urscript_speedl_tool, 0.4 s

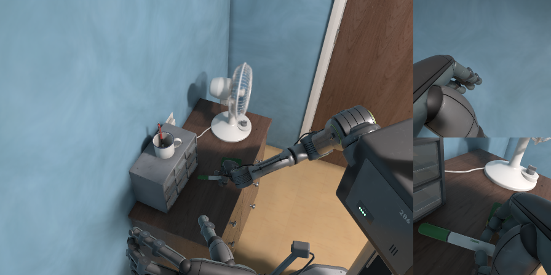R 42 1533 1032, -37 93 4, 12 0 99, 4, tips 21 38 128, 22 68 130, 8 53 75, -12 50 67, -26 49 61. L -66 621 315, -56 22 80, 79 44 43, 114, tips 18 13 147, 25 -124 148, 5 -124 149, -15 -125 145, -33 -123 122. Camera 1571, -1 77 64, 100 1 0

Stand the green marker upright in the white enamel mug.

speedl(in_tool([0.010, -0.001, -0.024, -0.01, -0.02, -0.07]), a=5) # right
rq_move(255) # right
set_thumb([0.000, -0.007, 0.002]) # right
set_index([0.000, 0.005, 0.003]) # right
set_middle([0.000, 0.000, 0.000]) # right
set_ring([0.000, 0.000, 0.000]) # right
set_little([0.000, 0.000, 0.000]) # right
speedl(in_tool([0.000, 0.000, 0.000, 0.00, 0.00, 0.00]), a=5) # left
rq_move(0) # left
set_thumb([0.000, 0.000, 0.000]) # left
set_index([0.000, 0.000, 0.000]) # left
set_middle([0.000, 0.000, 0.000]) # left
set_ring([0.000, 0.000, 0.000]) # left
set_little([0.000, 0.000, 0.000]) # left
